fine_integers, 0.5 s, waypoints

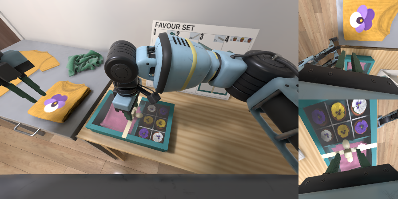R 425 65 85, 0 3 -100, -96 27 1, 50. L 428 357 171, -7 -15 -99, 90 -43 0, 20. Base. Head 0 53. Camera 214 0 438, 60 0 -80, 0 -100 0
42467,6459,8527,-18923,24869,381,4997,42805,35668,17083,25722,16230,-2178,1981,0,0,0,5,9287

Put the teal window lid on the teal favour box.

41931,2044,15870,-18920,24873,382,4997,42798,35668,17082,25723,16230,-2177,1981,0,4,-1,6,9283
